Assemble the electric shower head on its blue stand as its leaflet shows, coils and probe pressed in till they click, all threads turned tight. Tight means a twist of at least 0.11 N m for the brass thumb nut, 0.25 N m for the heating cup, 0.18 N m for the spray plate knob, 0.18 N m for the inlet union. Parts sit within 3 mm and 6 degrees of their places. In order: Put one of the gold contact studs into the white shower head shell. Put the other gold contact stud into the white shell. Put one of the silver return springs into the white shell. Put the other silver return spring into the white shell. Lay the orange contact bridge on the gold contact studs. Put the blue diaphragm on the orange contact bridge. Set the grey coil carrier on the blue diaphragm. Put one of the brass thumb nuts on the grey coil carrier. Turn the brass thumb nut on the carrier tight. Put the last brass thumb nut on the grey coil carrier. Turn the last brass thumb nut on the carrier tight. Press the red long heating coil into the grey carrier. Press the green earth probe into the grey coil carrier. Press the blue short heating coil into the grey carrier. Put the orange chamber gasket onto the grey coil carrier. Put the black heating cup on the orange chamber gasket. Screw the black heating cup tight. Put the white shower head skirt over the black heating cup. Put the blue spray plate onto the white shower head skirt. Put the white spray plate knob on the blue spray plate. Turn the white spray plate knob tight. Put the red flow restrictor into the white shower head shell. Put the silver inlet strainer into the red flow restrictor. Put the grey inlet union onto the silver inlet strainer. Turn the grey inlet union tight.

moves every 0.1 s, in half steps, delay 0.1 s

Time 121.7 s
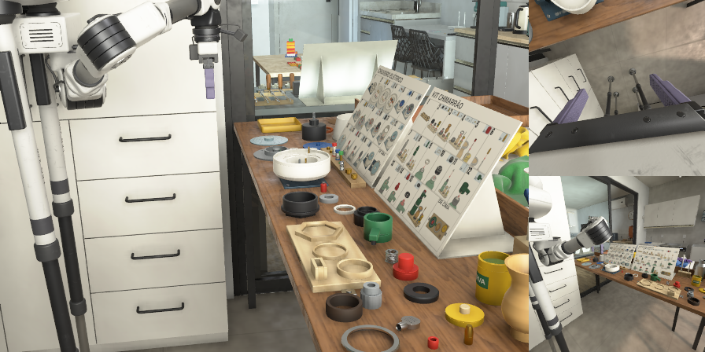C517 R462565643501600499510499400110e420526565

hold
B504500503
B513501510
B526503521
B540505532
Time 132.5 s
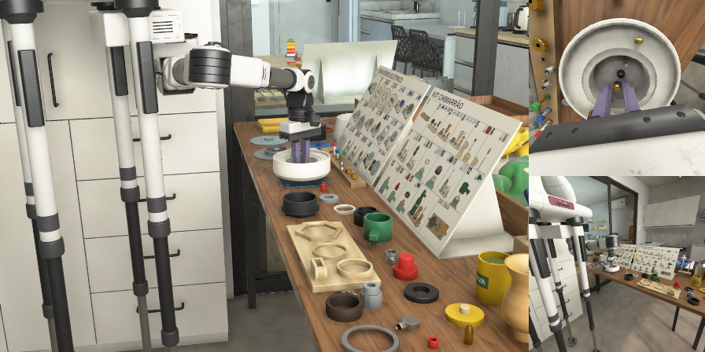C517 R520622669501600499420500439020e467544598

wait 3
R500482500
R502462501
R504436508500496500500
R512426521500492500505
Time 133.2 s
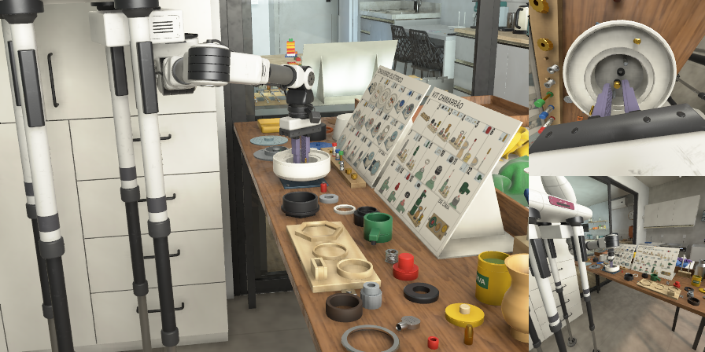C517 R520617669501600499421500439020e466540599

R527444552500480500500
R540474580500470500500
R549498597500464500500
R550506600500464500500
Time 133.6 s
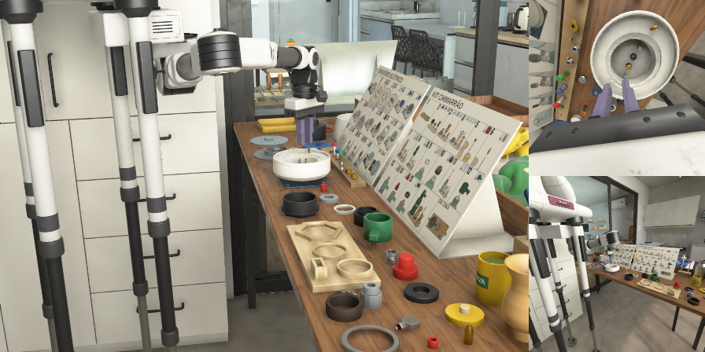C517 R526607681501600499431500428025e481537607

R550510600500464500500
R550514600500464500500
R550516600501464498500
R549516597501464498500
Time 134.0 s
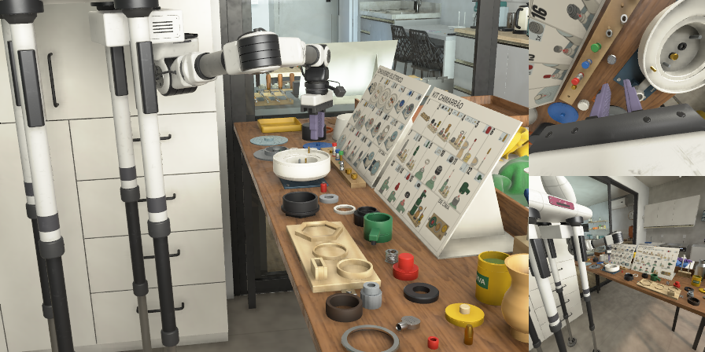C517 R536609702501600499452499412025e501540622

R547518597501464498500
R544524592501466498500
R534542567501476498500
R519552536502486501500
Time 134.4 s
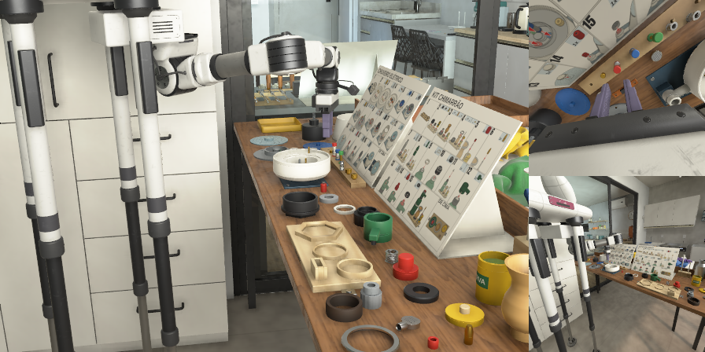C517 R545613721501600499474500403025e514545638

R506544513
R501526504
R500512500
hold
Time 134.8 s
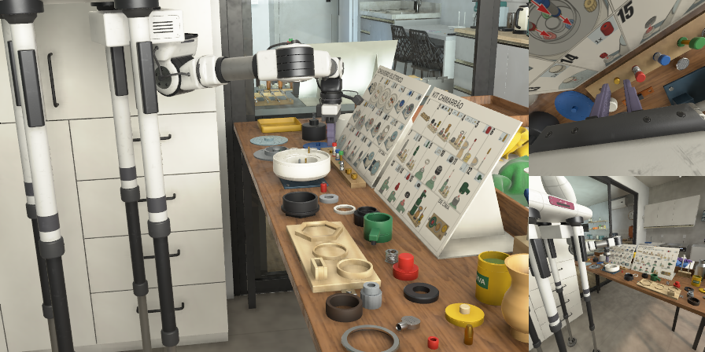C517 R547621724501600500478500402025e515548640

hold
hold
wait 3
R500514500
R500526500
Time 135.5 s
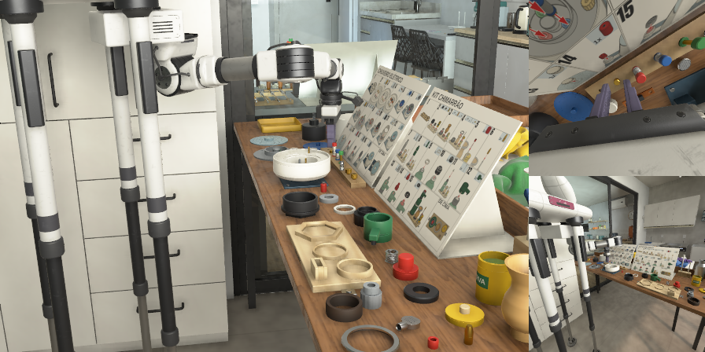C517 R547622724501600500478500402025e515549640

R500528500
R500520500
R500512500
hold
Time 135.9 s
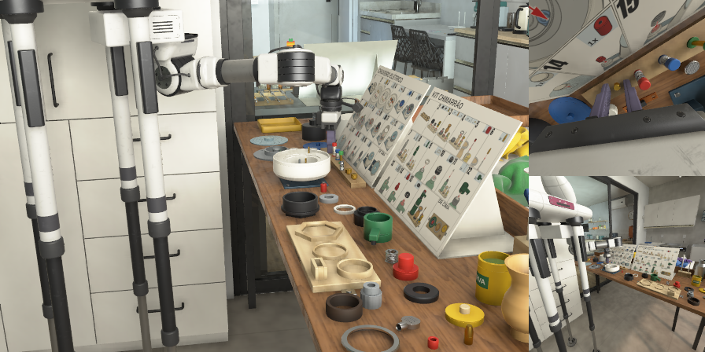C517 R547627724501600500478500402025e516551640

hold
R500498500500500500476
hold
R500500500
hold
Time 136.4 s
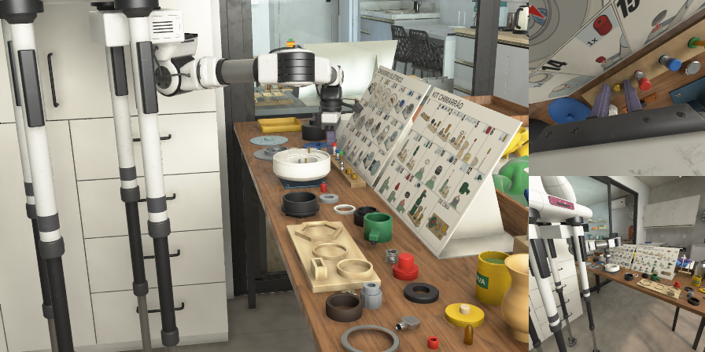C517 R547627724501600500478500402012e516551640

hold
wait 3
R500482500
R499462497
R496434488501504498500
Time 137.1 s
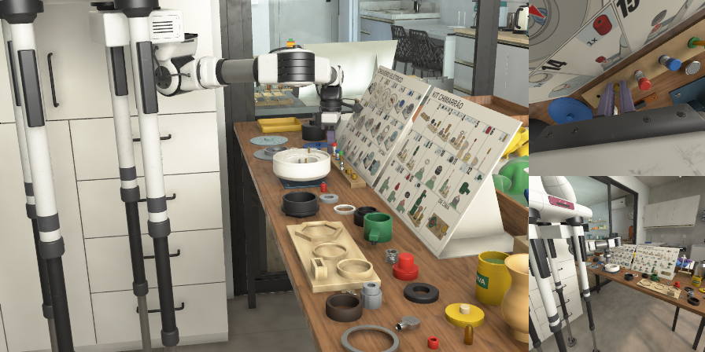C517 R547624724501600500478500402011e515549640

R489420471500510500500
R476432441500520500500
R461460412499528502500
R453478397499534502500
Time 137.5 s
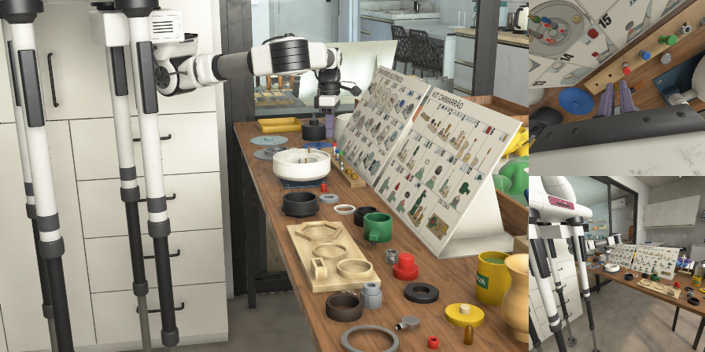C517 R543611716502600500469501405011e507541629

R453480393499536502500
R453480393500536500500
R453484393500536500500
R454488395499536502500
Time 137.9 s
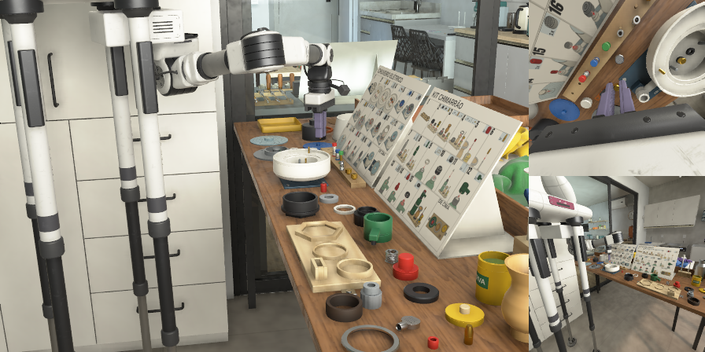C517 R534607694502600500446501416011e488537612

R454492395499536502500
R452504394499536502500
R454518399498534499500
R467540425497524501500
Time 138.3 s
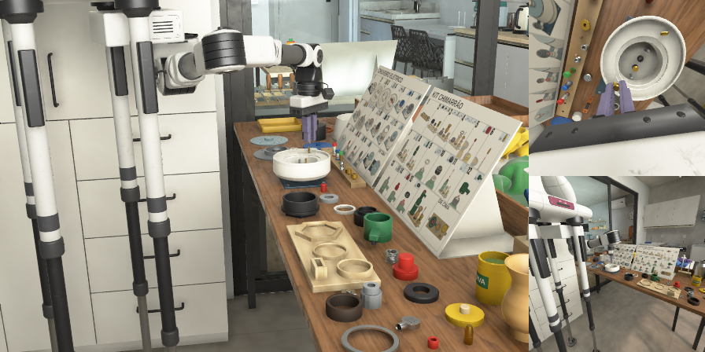C517 R524607672501600500427501432011e466537600

R482554455499514502500
R491550482500506500500
R496530492
R500512500
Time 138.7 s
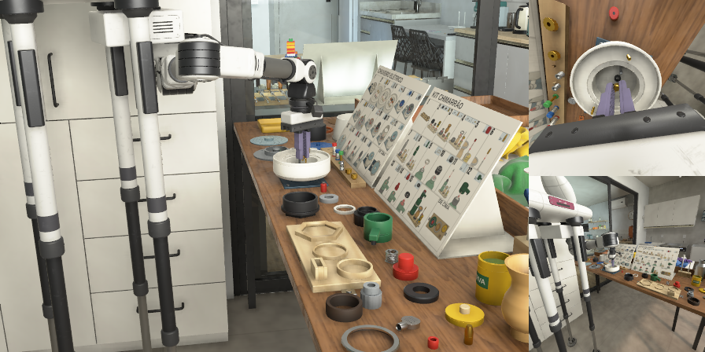C517 R521616663501600499421500439011e461541597

hold
hold
R500500500
hold
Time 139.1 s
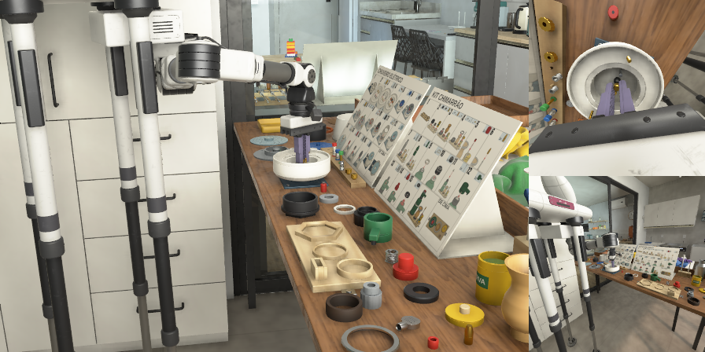C517 R521617663502600499421501439011e461541597

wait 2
R500502500
R500506500
R500510500
R500512500
R500512500
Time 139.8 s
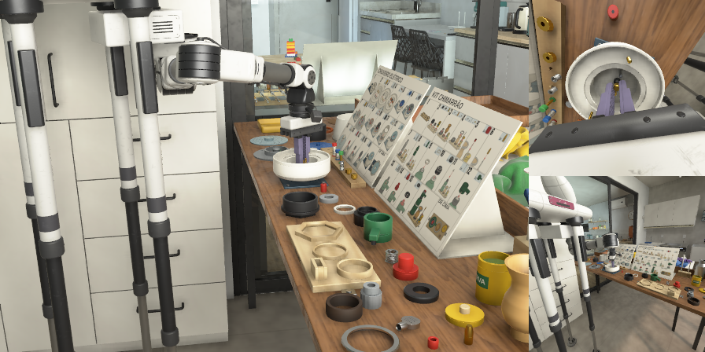C517 R521618663502600499421501439011e462542597

R500512500
R500512500
R498510499
R500508500
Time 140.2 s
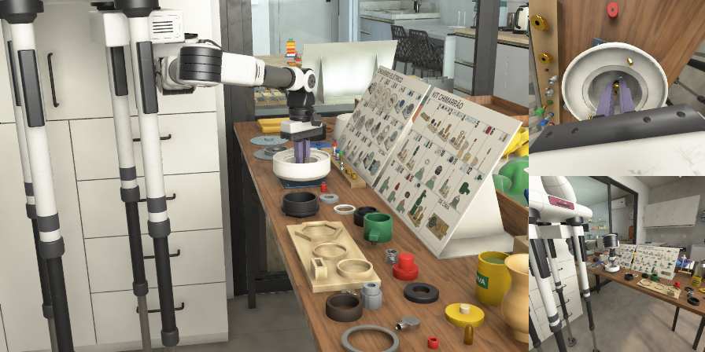C517 R521621663502600499421500439011e462543597

R500504500
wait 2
R500500500500500500510
R500500500500500500509
hold
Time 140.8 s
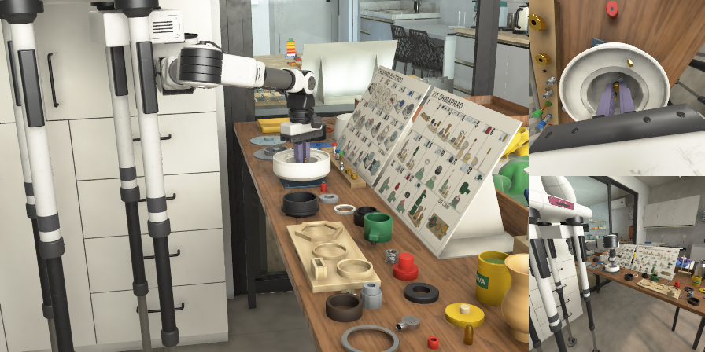C517 R521622663502600499421500439011e462543597

hold
hold
hold
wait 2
R500480500e494500498
